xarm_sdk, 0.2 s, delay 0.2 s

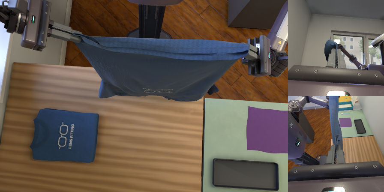R 417 -207 1533, 1 80 -59, 100 -1 0, 3. L 420 239 1514, 0 -80 61, -100 0 0, 3. Base. Camera 644 -22 2074, -14 0 -99, -5 100 1
right.set_servo_cartesian([416.8, -207.2, 1532.5, 179.9, -53.6, 89.3])
right.set_gripper_position(20)
left.set_servo_cartesian([420.1, 239.0, 1513.8, 0.3, -52.7, 89.9])
left.set_gripper_position(23)
base.move(0.0, 0.0, 0.0)

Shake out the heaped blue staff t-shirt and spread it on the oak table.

right.set_servo_cartesian([460.0, -211.3, 1559.2, 180.3, -53.4, 89.3])
right.set_gripper_position(1)
left.set_servo_cartesian([461.6, 233.4, 1541.0, -0.2, -52.8, 89.9])
left.set_gripper_position(35)
base.move(-0.2, 0.0, 0.0)
